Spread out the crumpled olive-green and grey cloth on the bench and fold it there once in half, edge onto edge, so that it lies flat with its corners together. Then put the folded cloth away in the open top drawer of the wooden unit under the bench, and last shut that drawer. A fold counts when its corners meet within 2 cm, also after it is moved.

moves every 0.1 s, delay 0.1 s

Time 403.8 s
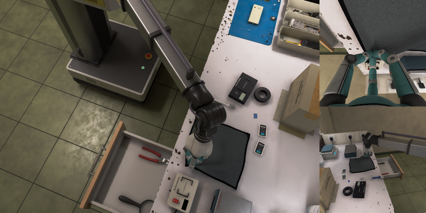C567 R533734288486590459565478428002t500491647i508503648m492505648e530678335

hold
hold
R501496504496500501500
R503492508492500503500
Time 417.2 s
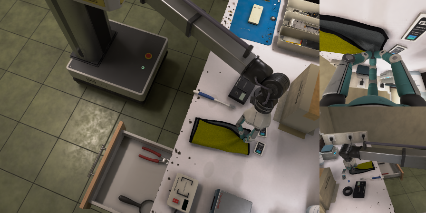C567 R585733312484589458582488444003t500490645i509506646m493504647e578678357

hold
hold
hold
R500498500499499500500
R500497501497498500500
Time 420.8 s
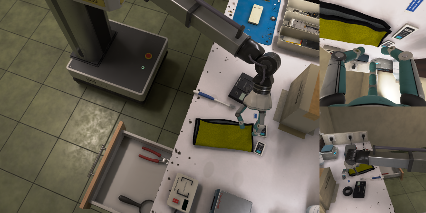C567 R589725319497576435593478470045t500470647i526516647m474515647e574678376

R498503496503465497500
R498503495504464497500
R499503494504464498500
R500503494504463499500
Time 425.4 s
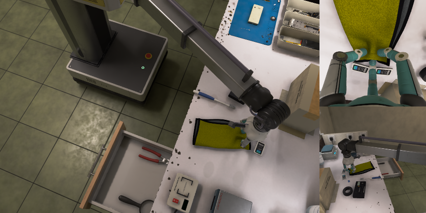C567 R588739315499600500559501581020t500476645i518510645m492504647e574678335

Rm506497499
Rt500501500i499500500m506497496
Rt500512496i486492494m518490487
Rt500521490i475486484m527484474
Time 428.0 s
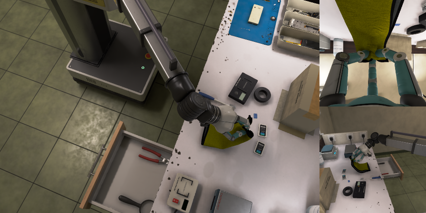C567 R579712316583555491537458583007t500483643i515506643m499499645e517678344

hold
hold
hold
R491491501499500495500
R481481502499500489500
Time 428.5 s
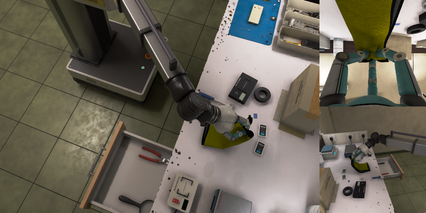C567 R579712316583555491536458583007t500483643i515506643m499499645e517678344

R470469503498500483500
R466462504498500479500
R462459503497500478500
R459461501497500480500
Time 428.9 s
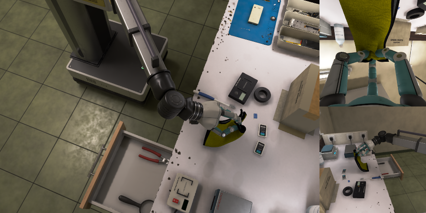C567 R567699317594533490526452584007t500483643i515506643m499499645e503678346

R455467497498500483500
R451473494499500486500
R448481491499501491500
R446489491499503494500
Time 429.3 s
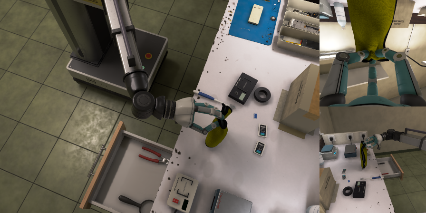C567 R548686315599512489515450585007t500483643i515506643m499499645e484678346

R445495491499504497500
R444498491500505499500
R444500491500506499500
R444500491500506499500
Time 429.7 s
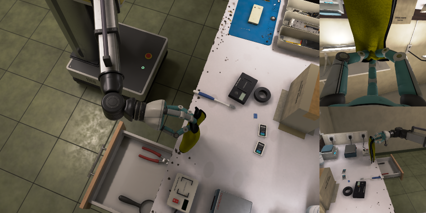C567 R526684311598509483519450585007t500483643i515506643m499499645e465678346

R444500491500505500500
R444499489500505500500
R444500489500504500500
R445500488500504501500
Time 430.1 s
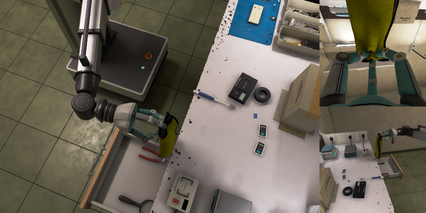C567 R503684307597508476525450583007t500483643i515506643m499499645e446679346

R445500487500504501500
R445500487500504500500
R444500487500503500500
R444500487500504500500
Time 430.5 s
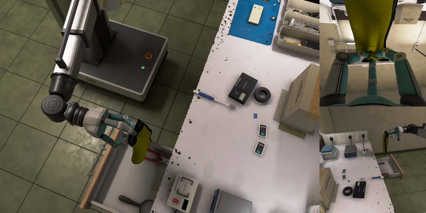C567 R477684300595509471530450581007t500483643i515506643m499499645e422678343

R445500487500504500500
R447499488500504500500t500519490
R457499490
R469499493500502499500i473487482
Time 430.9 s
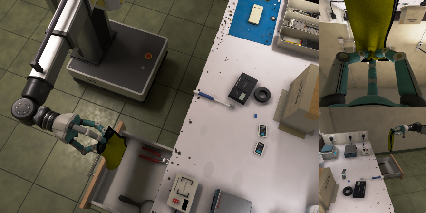C567 R458684296594509466534450580007t500483643i515506643m499499645e408678341

R485500497m530484471
R495500499
hold
hold
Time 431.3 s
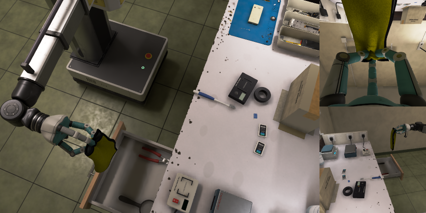C567 R452683294593509465534450580007t500483643i515506643m499499645e401678340

hold
R500500500500500500500
hold
hold
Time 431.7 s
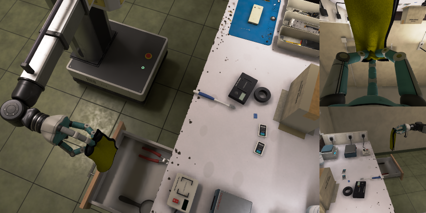C567 R452684294593509465534450580007t500483643i515506643m499499645e402678340

hold
hold
hold
hold
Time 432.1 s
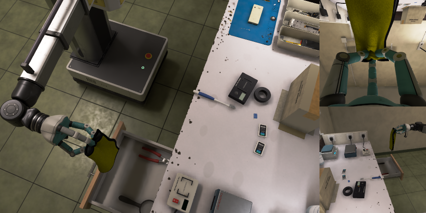C567 R452684294593509465534450580007t500483643i515506643m499499645e401678340

hold
hold
hold
hold
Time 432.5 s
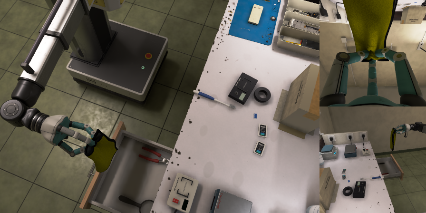C567 R452684294593509465534450580007t500483643i515506643m499499645e401678340

hold
hold
hold
hold
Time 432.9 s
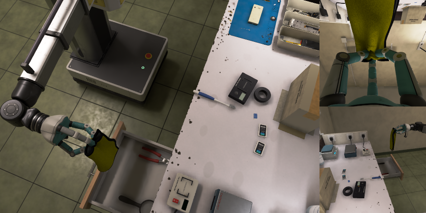C567 R452684294593509465534450580007t500483643i515506643m499499645e401678340

hold
hold
hold
hold
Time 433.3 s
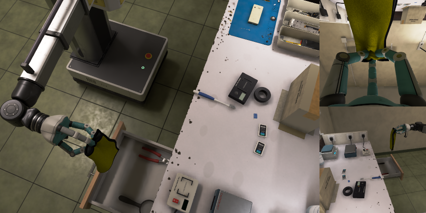C567 R452684294593509465534450580007t500483643i515506643m499499645e401678340

hold
hold
hold
hold
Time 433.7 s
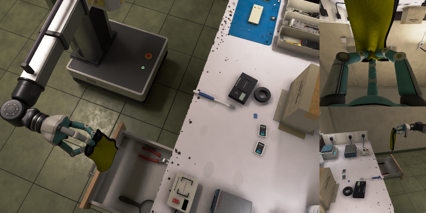C567 R452684294593509465534450580007t500483643i515506643m499499645e401678340

hold
hold
hold
R500501500
R500503500e500504501
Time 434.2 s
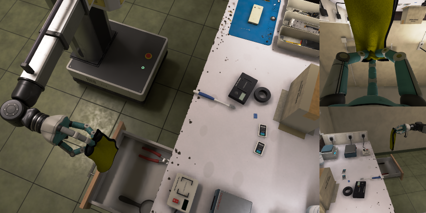C567 R452684294593509465534450580007t500483643i515506643m499499645e401678340

R500508500e500509501
R500513500e500514501
R500518500e500518501
R500522500e500521501
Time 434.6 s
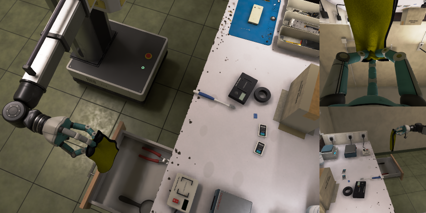C567 R452687294593509465534450580007t500483643i515506643m499499645e401681340

R500527500e501523501
R500530500e501524501
R500529501e501524501
R500528500e501524501
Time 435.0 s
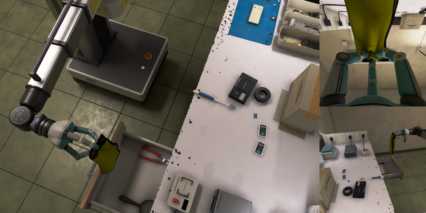C567 R452699294593510465535450579007t500483643i515506643m499499645e402693340

R500526500e500524500
R500526500e500524500
R500527500e501524501
R500527500e500524501
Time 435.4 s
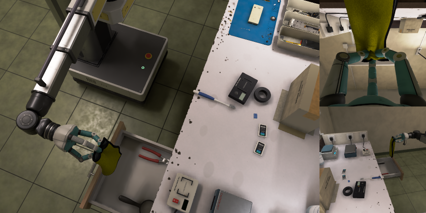C567 R452709294593510465535450579007t500483643i515506643m499499645e402703340

R500527500e500524500
R500526501e501524501
R500526500e500524501
R500526500e500524500
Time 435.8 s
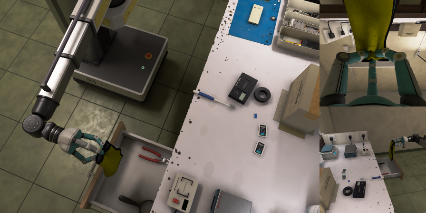C567 R452718294593511465535450579007t500483643i515506643m499499645e402710340

R500526500e500524500
R500526500e501524501
R500527500e500524500
R500527500e500524500
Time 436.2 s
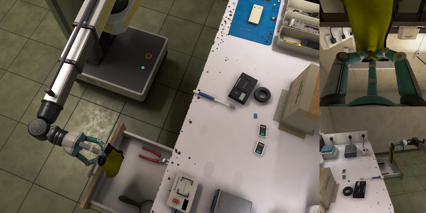C567 R452728294593510465535450579007t500483643i515506643m499499645e402720340

R500526500e500524501
R500526500e500524500
R500526500e500524501
R500526500e500524501
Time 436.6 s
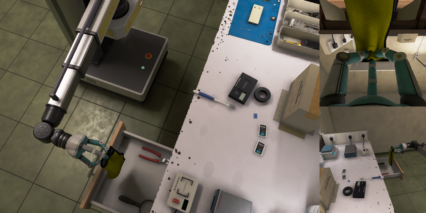C567 R452738294593510465535450579007t500483643i515506643m499499645e402730340

R500523500e500524501
R500519500e500523501
R500514500e500517501
R500508500e500509501
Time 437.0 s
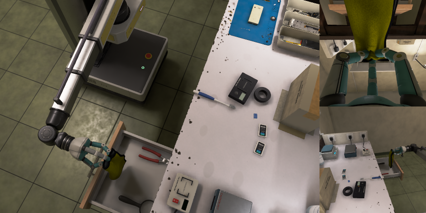C567 R452747294593509465534450580007t500483643i515506643m499499645e401740340

hold
hold
hold
hold
R492501504500500501500
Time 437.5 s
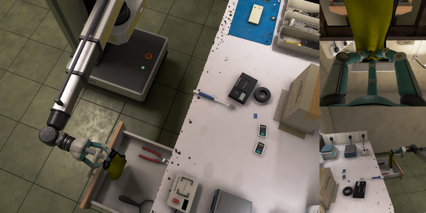C567 R452748294593509465534450580007t500483643i515506643m499499645e401743340

R486504506500500502500
R487509505502500504500
R498514501503500506500
R514518495503500509500
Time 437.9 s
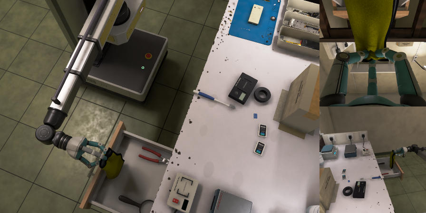C567 R448751296593513466536450579007t500483643i515506643m499499645e398743341

R529520489503500510500
R540520484504500509500
R544519483504500509500
R545522483504500511500
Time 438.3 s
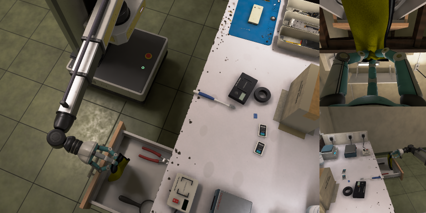C567 R460759291591526467542451576007t500483643i515506643m499499645e408743337

R544527483505500514500
R541534484506501517500i472487481
R537538486507501520500t500520489
R532541488508500522500
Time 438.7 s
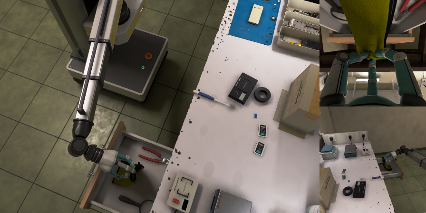C567 R477771285583546469552456573007t500483643i515506643m499499645e426743330

R528542489509500524500
R525540490510500524500
R524537491510500524500
R521533492509500524500
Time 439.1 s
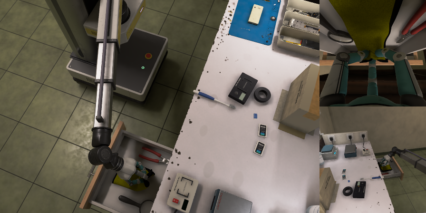C567 R488788281564573477564466568007t500483644i515506643m499499645e446743322

R519529493509500524500
R516524494508500523500
R513519495508500520500
R509512497506500516500
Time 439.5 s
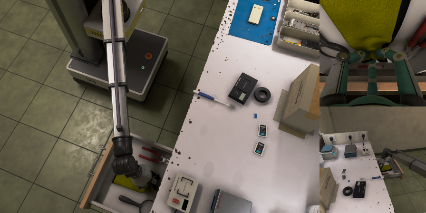C567 R495800278534593488574482565007t500483644i515505644m499499645e471743311

R506508498504500512500
R504503499502500506500
R501502499501500502500
R500500500
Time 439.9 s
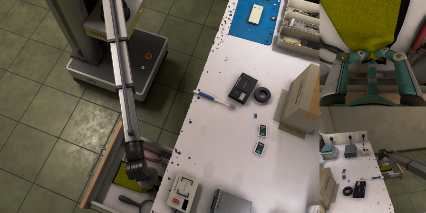C567 R496802278524597491576487564007t500483644i515505643m499499645e478743308

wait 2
Rt500520489i472487481m529485472
Rt500512494i481493489m516492485
Rt500497500i499503499m492506498
Rt500488503i510509503m476515502
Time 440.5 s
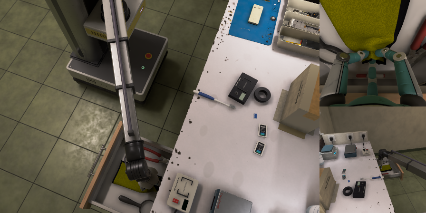C567 R496802278523597491576488564008t500482644i515506643m499499645e478743308

Rt500486504i513509504m474517502
Rt500487503i515509504m479514502
Rt500491502i511506502m491506501
Rt500494501i508505501
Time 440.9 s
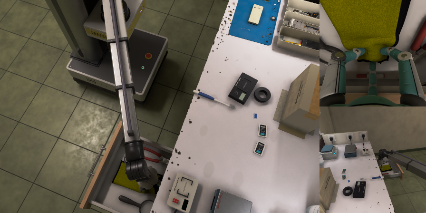C567 R496802278523597491576488564042t500470647i526515646m477513646e478743308

R501498500500500499500m494503501
R499496500498500494500m494503501
R495492502496501488500t500498500i502501500
R490487504494502483500t500504499i496497499m502498499
